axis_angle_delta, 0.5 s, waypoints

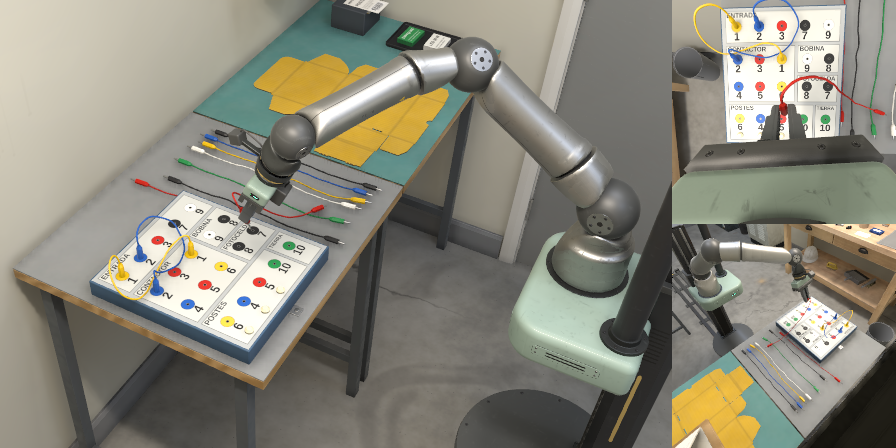R 648 312 200, 39 4 -92, 8 -100 0, 11. Camera -1 1363 1284, 30 -68 -67, -89 -45 6

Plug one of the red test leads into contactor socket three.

position: 11.8 6.8 -3.8; rotation: 0.09 -0.99 0.11 15.1; gripper: 0.0
